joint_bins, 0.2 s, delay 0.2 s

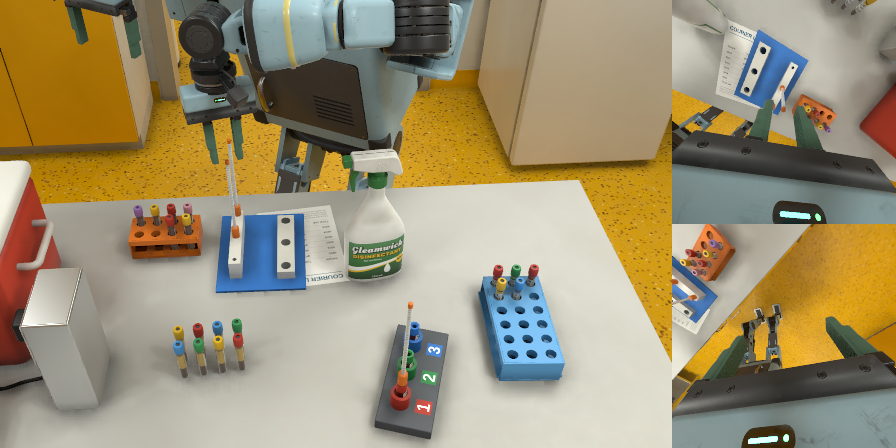R joints 8 136 33 123 136 -79 46, 339 -269 303, 0 0 -100, 0 -100 0, 110. L joints 138 16 -105 95 -68 87 -62, 458 47 235, 10 10 -99, 69 -73 -1, 30. Torso joints 469. Base. Camera 1258 617 960, -67 -31 -67, -42 91 0

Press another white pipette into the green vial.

128 128 128 128 128 128 128 255 128 128 128 128 128 128 128 69 128 128 128 128
